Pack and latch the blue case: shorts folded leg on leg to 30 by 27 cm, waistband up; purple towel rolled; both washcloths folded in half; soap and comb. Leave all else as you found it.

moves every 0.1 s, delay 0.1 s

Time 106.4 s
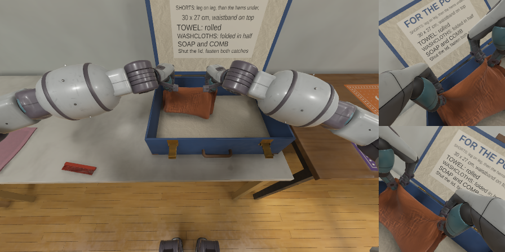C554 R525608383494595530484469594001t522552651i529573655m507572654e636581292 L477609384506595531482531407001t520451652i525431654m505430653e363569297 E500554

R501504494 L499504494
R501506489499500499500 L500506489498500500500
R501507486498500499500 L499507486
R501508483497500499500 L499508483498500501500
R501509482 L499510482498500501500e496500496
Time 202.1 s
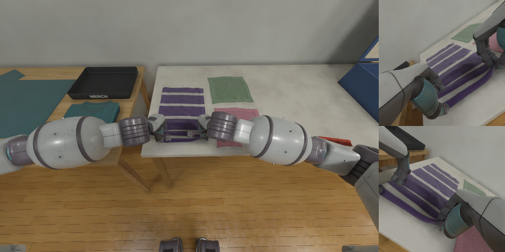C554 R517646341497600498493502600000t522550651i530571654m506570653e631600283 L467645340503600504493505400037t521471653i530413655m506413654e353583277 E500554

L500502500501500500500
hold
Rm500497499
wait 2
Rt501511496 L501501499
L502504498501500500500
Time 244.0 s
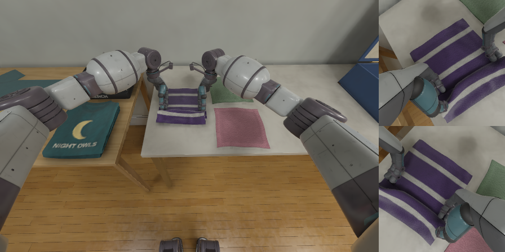C554 R520643386497571430493570571026t521535653i530581655m506581655e596588317 L463644387503572430493431428026t521465653i530419654m506418654e389575316 E500554

R505496504507500500500t500498500i500503500m500503500 L495497504506500500500t501502500
R502495502507500500500t500499500i500501500m500501500 L498495502507500500500i500498500m500498500
R500493500507500500500t500497500i500502500m500502500 L500493500507500500500t500502500
R499493500507500501500t500499500 L500492500507500500500t500502500i500498500m500498500
R500492500507500500500t500497500i500502500m500502500 L499491500507500500500t500502500
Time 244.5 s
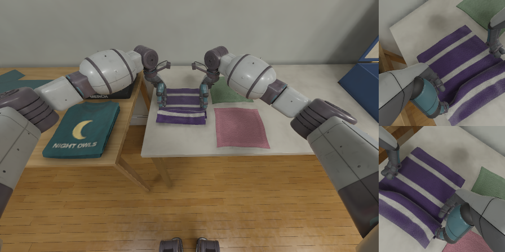C554 R521640388497579439493561579031t521532653i530584655m506584655e601587315 L461642389503579439493439421031t521468653i530416654m506416654e385574314 E500554

R500492500506500500500t501499500i500501500m500501500 L500492500507500500500t500502500i500498500m500498500e489494495
R500492500507500500500t501497500i500502500m500502500 L501492500507500499500t500502500
R500494500507500500500t500499500i500501500m500501500 L500494499506500500500t500502500i500498500m500498500
R501495499507500500500t500498500i500503500m500503500 L500496499506500500500t500502500
R500497499506500501500i500501500m500501500 L500497499506500500500t500502500i500498500m500498500
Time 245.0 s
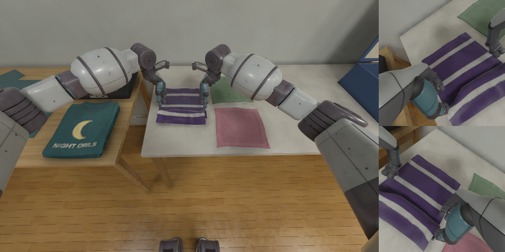C554 R521637389497586449493551586036t521530653i530586655m506586655e606586313 L461638390503586449493449414037t521470653i530414654m506413654e379572311 E500554

R500499498506500500500t500498500i500502500m500502500e510498495 L499499499507500500500
R499499498506500500500t500499500 L500500498507500500500t500502500i500498500m500498500
R499499498507500500500t500498500i500502500m500502500 L501500497507500500500
R499501497507500500500t500499500i500501500m500501500 L501500496507500500500t500502500i500498500m500498500
R499500496507500500500t500498500i500502500m500502500 L501499496507500500500
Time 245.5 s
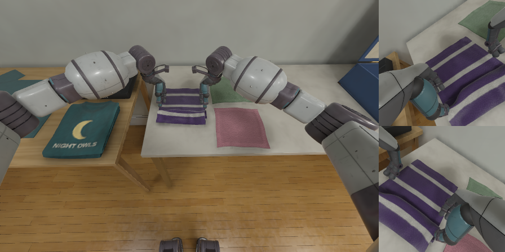C554 R521637388497591459493540591041t521528653i530589655m506589655e611586310 L461638389503591460493460409041t521473653i530411654m506411654e375572308 E500554

R499499495507500500500t500499500i500501500m500501500 L502499495506500500500t500502500i500498500
R498500495506500500500t500498500i500502500m500502500 L502500495506500500500i500499500m500499500
R497500495506500500500i500501500m500501500 L502501494507500500500t501502500i500499500m500498500
R497500494507500500500t500498500i500502500m500502500 L503500493507500499500i500499500m500499500
R498499493507500500500i499500500m500501500 L503500492507500499500t500502500i500498500m500498500
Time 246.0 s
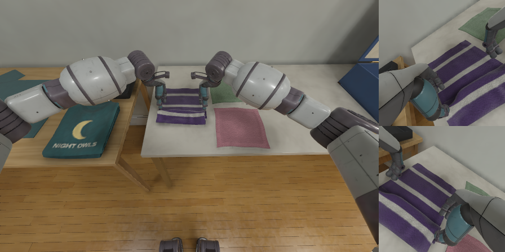C554 R520637386497596472493528596045t521526653i530591655m506591655e615588306 L462638387503596472493472404046t521475653i530409655m505408655e370573303 E500554

R497499493507500500500t500498500i500502500m500502500 L503499492506500500500
R497500493506500500500i500501500m500501500 L503500492506500500500t500502500e493499494
R496501492506500500500t500498500i500502500m500502500 L504500492507500500500i500499500
R497501491507500501500m500501500 L503501492507500500500t500502500i500499500m500499500
R496500491507500501500t501498500i500502500m500502500 L503500490507500500500i500499500
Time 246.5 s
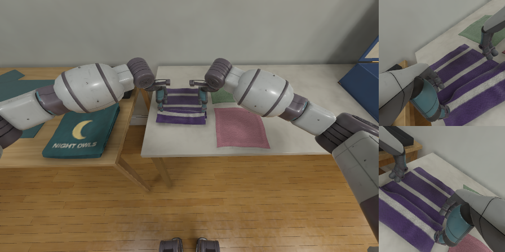C554 R518636383497598482493518598049t521524653i530593655m506593655e618590303 L464638383503598483493483402050t521477653i530407655m505407655e367573300 E500554

R497500490507500500500i500501500m500500499 L504500490506500500500t500502500i500498500m500498500
R495500490506500500500t500498500i500502500m500501500 L505500489506500500500
R496501490506500500500t500499500i500501500 L504501490506500500500m500498500
R496500491506500500500t500498500i500501500m500502500e505501495 L503501490506500500500t500501500i500499500
R496500491506500500500t500499500 L503500491506500500500t500501500
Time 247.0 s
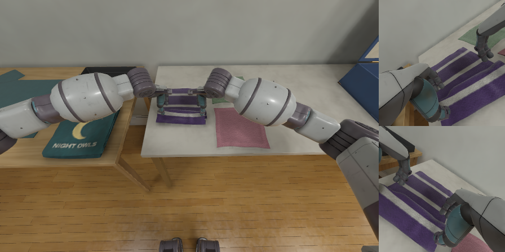C554 R517637379496600494493506600053t521522653i530595655m506595655e621592299 L465638379503600494493494400054t521479653i530405655m505405655e364575296 E500554

R497500493504500500500t500498500i500501500 L504500492505500500500
R498501494503500500500t500499500 L503501494503500500500
hold
hold
L500500500500500500500
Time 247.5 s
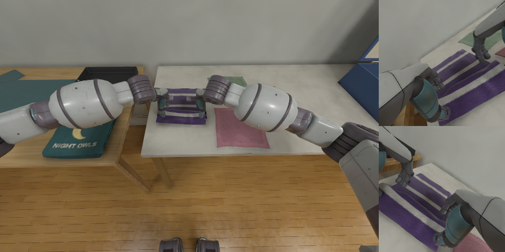C554 R515637376496600500493500600055t521520653i530596655m506596654e622593297 L467638376503600500493500400055t521479653i530404655m505404655e362577293 E500554

hold
hold
R500501496501500500500 L500501498501500500500
R499502493502500500500t500501500i500499500m500499500 L500502495502500500500t500499500i500501500m500501500
R499504489503500500500t500504500i500497500 L500504492503500500500t500497500i500502500
R499505487504500500500t500502500i500498500 L500505491504500500500t500499500i500501500m500502500
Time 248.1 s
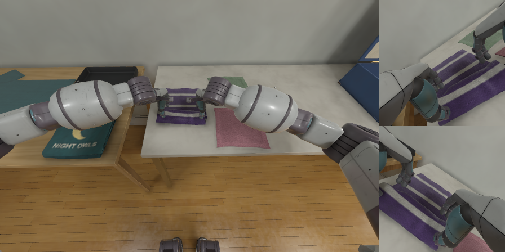C554 R515637375496600501493499600055t521520653i530596655m506596654e623594297 L467639375503600501493501400055t521479653i530405655m505404655e362577292 E500554

R500508485505500500500t500503500i500498500 L499508490505500500500t500497500i500502500
R500510486505500500500t500508499i500495499m500497500 L500510490506500500500t501492499i500506499m500504499e495505491
R500510488506500500500t500502500i500498500 L500511492506500500500t500498500i500503500m500503500
R499512491506500500500t500503500i500497500m500499500 L500511494506500500500t500497500i500502500
R499513494505500500500t501507499i500494499m500497499 L500513495504500500500t500492499i500505499m500504499
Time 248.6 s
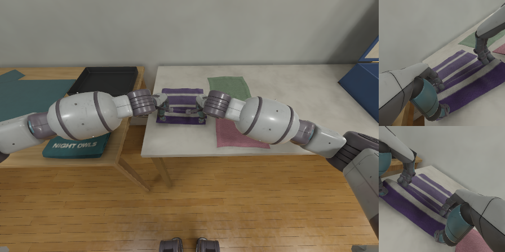C554 R515641369496599510493490599044t521527653i530590654m506593654e625597292 L467642371503599510493510401044t522473652i530410654m505408654e359580289 E500554

R499513496503500500500t500499500i500499500m500500501e501504495 L500513497503500500500t500500501i500501500m500501500
R500513499m500498500 L500514499502500500500t500495500i500504500m500503500
R501513500 L500513500t500505501i500497501m500499501
R500513500i500502500 L500511501
R500510500 L500509500
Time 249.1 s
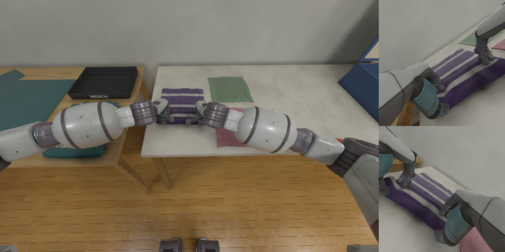C554 R515647368496599515493485599044t521526653i530589655m506591654e626600289 L467649370503599515493515401038t522470653i530412654m505411654e359584286 E500554

L500506500i500498500m501498500
Rm500499501 Li500498500
Lm500498501
R500504500m500498501 Lt500502500m500498501
hold
Ri500501500m500499500 Lt499500500
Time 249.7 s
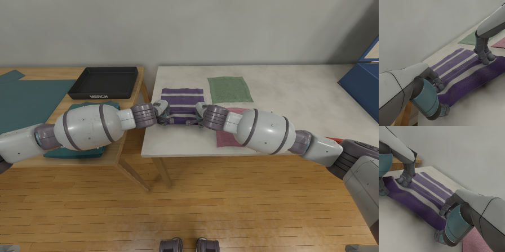C554 R515649368496599516493484598045t521526653i530590654m506591655e626601288 L467650370504599516493516402043t522474653i530410654m506410654e360585286 E500554

Rt500505500i500498500m500498500 Lt500494499i500503500m500501500
R500504501t500501500i500499500 L500504502t501487498i500507499m500503500
Rt500503500 Lt501482496i500511498m500505499
Rt501509498i500494499m500496499 Lt501487497m500505499
Rt500501500i500500501m500499500 L500503500t500496500i500505500m500503500
Rt500505500i500497500m500497500 L500503500t500502501i500501500
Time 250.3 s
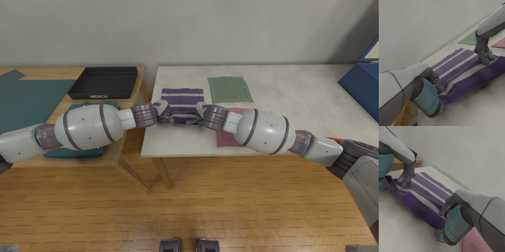C554 R515649368496599516493484598039t522530653i530589654m506590654e626601288 L467651371504599516493516402022t523458650i530418653m506414653e360585286 E500554

R500504500t499496501i500500501m500500501 L500503501t499504502m500502501
R500504501t500499501i500497500m500496501 Lt499502501m500503500
R500504502 L500503502t499502501i500500501
R500505502t500502500i500495500m500495500 L500503502t500497499i500503500m500504500
R500505502i500498500m500499500 L500503503t500494499i500504500m500504500
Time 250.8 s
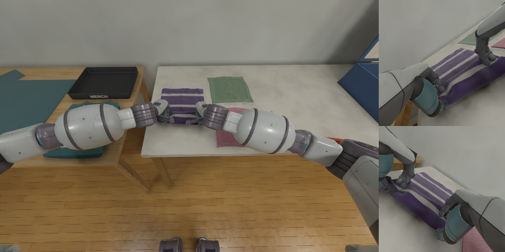C554 R515648369496599516493484598036t521531654i530586655m506588655e626601288 L467650371504599516493516402024t522462652i530419653m506415653e360585286 E500554

R500505502t501510498i500493499m500497499 Lt501487496i500508498m500506499
R500505502t501518496i500488497m500494499 L500504502t501486496i500508498m500506499
R500505502t502523493i500485495m501492498 L500504502t501486496i500509498m500507499
R500505502i499487496 L500503503t501489497i500508498m500507499
Rt501512496i499488497m500494499 Lt501490497i500508498
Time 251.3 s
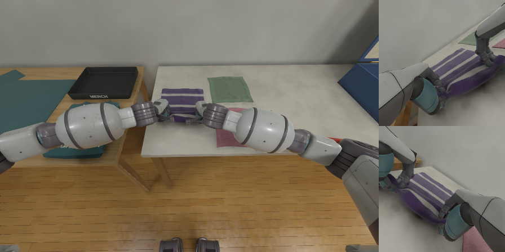C554 R515649370496599516493484598013t523547650i530578653m506582653e625601289 L467650372504599516493516402008t523451649i530425652m506420653e360585286 E500554

R500504501 L499504502t501489497i499508498m500507499
R501504501t500508498m500495500 L499504502m500507498
R501505502t500509497i500489497m500495499 L499504503t501488496i499509497
R501505502t500510497m500494499 Lt501487496i500510497m501508498
R501505502i500489497 L499505503
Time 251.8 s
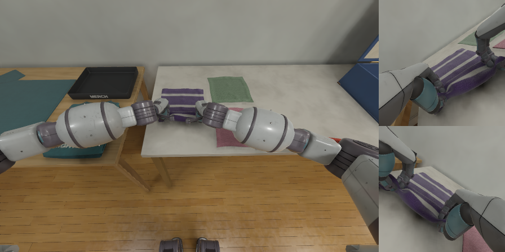C554 R515648371496599516493484598007t523550649i529575653m506579653e625601289 L467650373504599516493516402005t523451650i529427653m505423653e360585287 E500554

R501505502t500511497 L499505503
R501505503i500488496m500495499 L500505503t501486495i500511497m500507498
R501505503t500512496m500494499 L500505503m500507498
R501505504 L500505504
Ri500488496 L499505504t501484494i499511496m500507498
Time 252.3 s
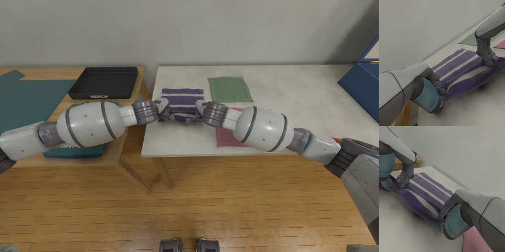C554 R515648372496599515493484599005t523550650i530575654m505576653e625601290 L467650374504599516493516402004t523451651i530428653m506425653e361585288 E500554

R501505504
Rt500513496i499487496 L499505503e500497503
Rm501495499 Le500497503
hold
Rt500514495i500487495
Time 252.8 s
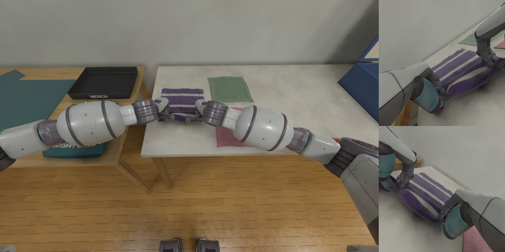C554 R515648372496599515493485599004t523550650i529574654m506576653e624601290 L467650375504599515493516402004t523451651i529428653m505426653e361584288 E500554

R501506502i500486495m500494498
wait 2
R501505503498500500500 L499504503498500500500
R501503504497500500500 L499502504497500500500
R501501505495500500500 L499501505495500500500
R501499506494500500500e497492509 L499499505494499500500m501506498
R501497507493500500500e497490510 L499497506493499500500
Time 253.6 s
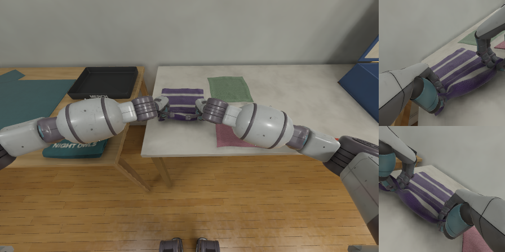C554 R515647372496599511493488599004t524550650i530574654m505575653e624600291 L467649375504599511493512401004t523451651i529428653m505426653e361583289 E500554

R501496507492500500500 L499495506492500500500
R501495506492500500500 L499494506492500500500m500506498
R500494506492500500500 L499494505492500500500t501484494
R500494505492500500500t500514495 L500494505492500500500i500512496
R500494505492500500500 L500494505492500500500t501484494
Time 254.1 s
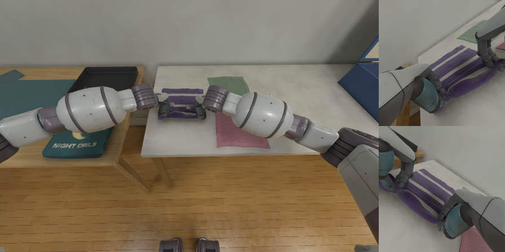C554 R515645374496600498493501600003t524550650i530574654m505575654e622596295 L467646377504600498493499400003t523451651i529428653m506428654e363580293 E500554

R500495505493500499500 L500495505493500500500
R500495505493500500500t500514495 L499495505493500500500t501483494m501505498
R500495506492500500500 L499495505492500500500
R500495506492500500500 L500496504492500500500m500506498
R500496505493500500500i499485495m501494498 L500496505493500500500i500513496
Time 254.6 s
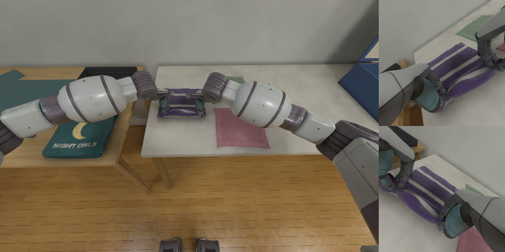C554 R515642377496599485493515599003t524551651i530574654m505575654e619594300 L467644379504599485493485401002t523450651i530428654m506428654e366577297 E500554

R500497505493500500500 L500497505493500500500
R500497505493500500500t500515495 L500497505492500501500t501483493i499514495
R500496506492500500500 L500497505492500500500t500482493m501506497e508493511
R500497505492500500500t500516494i500485495e493493510 L500497505493500500500
R500497505492500500500m500494498 L499497505493500500500t501482493
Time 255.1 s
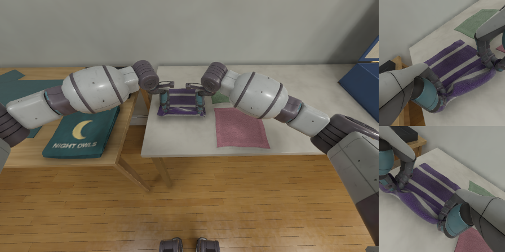C554 R515640378496596472493527596003t524551651i529574654m506574654e616591304 L467642381504596472493473404001t523451652i529428654m506429654e369574302 E500554

R500497504493500499500i500484495 L500497504493500500500
R501498504493500500500i499484494m500493497 L500496504492500500500
R500498505493500500500t500516494 L500497504492500500500
R500498505493500500500i499484494 L500498504492500500500
R500498505493500500500 L500499505493500500500
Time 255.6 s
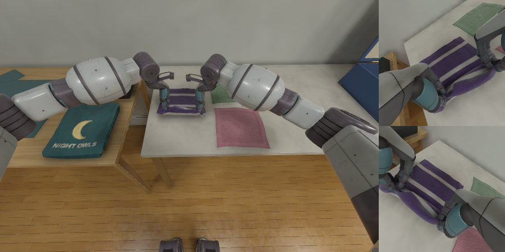C554 R515639380496592460493539592002t524551651i529573655m505573654e612589308 L467640382504592460493460408001t523451652i529428654m506429653e373573306 E500554

R500499505492500500500 L500499505493500500500
R500499505492500500500t500517493 L500498505493500501500
R500499506493500499500 L500499505493500501500
R500499506493500499500 L500499505492500500500
R500499506493500500500 L500500506492500500500
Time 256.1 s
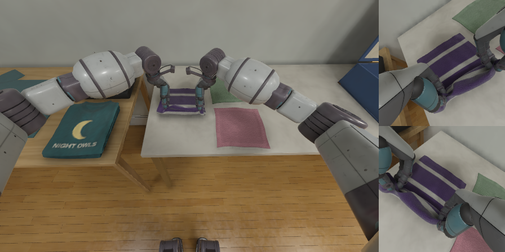C554 R515638382497586449493551586002t524551651i529573655m505573654e606588312 L467639384503586449493449414001t523451652i529429654m506429653e378572310 E500554

R500500507492500500500 L499500507493500500500
R500501508493500500500 L501501507493500500500
R500502509493500500500 L500502508493500500500
R501503510493500500500 L500503509493500500500
R500504512493500500500 L500504511492500500500e518497512
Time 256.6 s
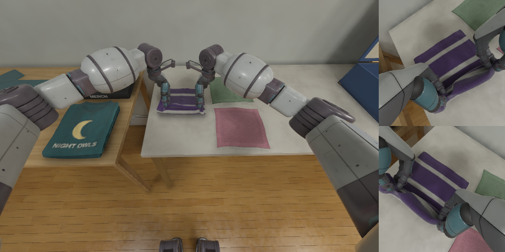C554 R515638386496578438493562578002t524551651i529573655m505573654e600586316 L467639387504578438493438422001t523451652i529429654m506429653e385572315 E500554

R500506513493500500500i500484494 L500505512493500500500
R500507514493500499500 L500506513493501501500
R500508514494500499500 L500508513494501501500m500505498
R499509514495499500500e480494509 L500509513495500500500
R500511513497500500500 L500511512497500500500
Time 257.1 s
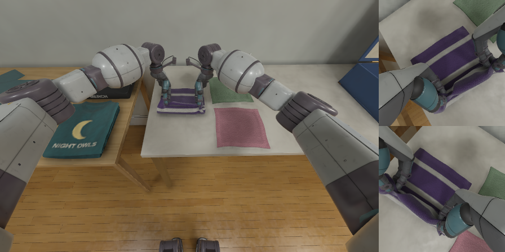C554 R515640392496570429493571570002t524551651i530573655m505573654e590585321 L467642393503570429493429430001t523451652i529429654m506430653e396572321 E500554

R500509511498500500500 L500510509498500500500
R500508507 L500508507
R500505504 L500504504
hold
hold
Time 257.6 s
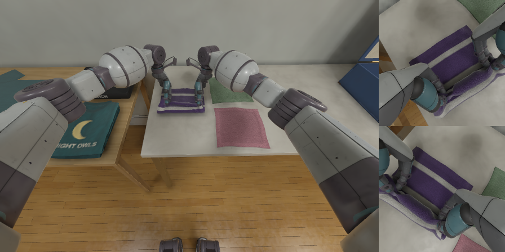C554 R515644396496568427493573568002t524551651i530573655m505573654e583584324 L467645397503568427493427432001t523451652i529429654m506430653e402573323 E500554

hold
R500499500t500515495i499485495m501495498 Lt501484494i500512496m500504498
Rt499505498i500492497m501497499 L500499500499500500500t500493497i501506498m500501499
R500498500t498493501i500500499m501502500 L500498500t499505501i501498500m500496501
R501498500t498492502i500501500m500501501 Lt498507501i500497501
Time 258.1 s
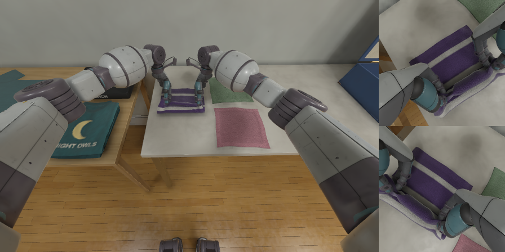C554 R515644396496568427493573568003t524550652i530573655m506573654e583584324 L467645397503568427493427432003t523452652i530429654m506429653e402573323 E500554

Rt497488501i500505500m500505500 L500498500t498511501i500493501m500493501
R500498500t498492501m500503500 L500498500t498507501i500496501m500497501
Rt499492500i500505500m500505500 L500498500t499506500i500495500m500496500
R500498500t500497500 L500498500m500497500
Rt500499500m500502500
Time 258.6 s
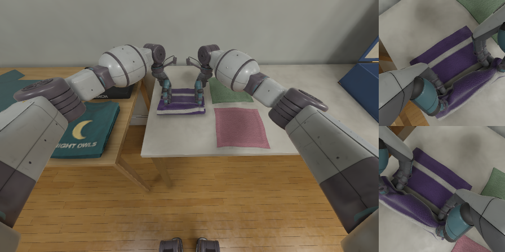C554 R515643396496568427493573568022t521536653i530578654m506579654e584583324 L467644397503568427493427432020t521463653i530422655m506422654e402573324 E500554

Lm500499500
hold
hold
hold
R503500503 L497500502501500500500
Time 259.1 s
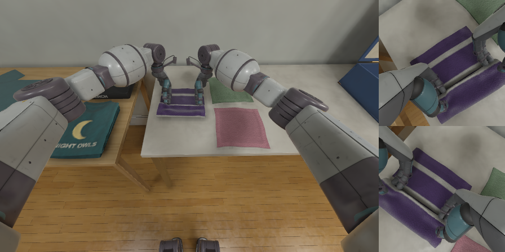C554 R515642396496568427493573568023t521536653i530579654m506580654e584583324 L467644397503568427493427432023t521464653i530421655m506420654e402573324 E500554

R506499506502500500500t500499500i500502500m500501500 L493500505502500500500t500501500i500499500m500499500
R510499509503500500500 L489499509504500500500
R512499510505500500500m500502500 L487499511505500500500t500502500i500498500m500498500
R512498510506500500500t500498500i500501500 L489498510506500500500i500498500m500498500
R509497508506500500500i500501500m500502500 L492497507506500500500t500502500i500498500m500498500
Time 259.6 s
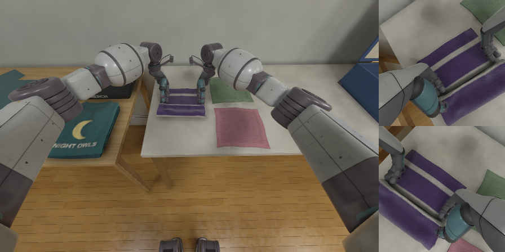C554 R519642400496572430493569572025t521535653i530581655m506581654e585582324 L462644401503572430493431428026t521465653i530419655m506419654e400572323 E500554

R504496505506500500500t500498500i500502500m500502500 L496496504506500500500i500498500m500498500
R502495502507500500500 L498495502506500500500t501502500i500498500m500498500
R500493500507500500500t501498500i500502500m500502500 L500494501507500500500
R500492500507500500500 L500492501507500500500t500502500i500498500m500498500
R500492500506500500500t500498500i500502500m500502500 L499491500507500500500
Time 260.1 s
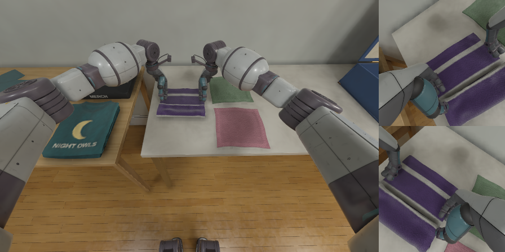C554 R521640402497579439493561579031t521533653i530584655m506584654e591582322 L461642403503579439493439421031t521468653i530416655m506416654e395571321 E500554

R500492500506500500500 L500492500507500500500t500502500i500498500m500498500e486494494
R499493500507500500500t500498500i500502500m500502500 L500493499507500500500
R501494500507500500500m500501500 L500493500507500500500t500502500i500498500m500498500
R501496499506500501500t500497500i500502500m500502500e513498495 L500495499506500500500t500502501
R500497499506500501500t500498500m500501500 L500497499506500499500t500502501i500498500m500498500
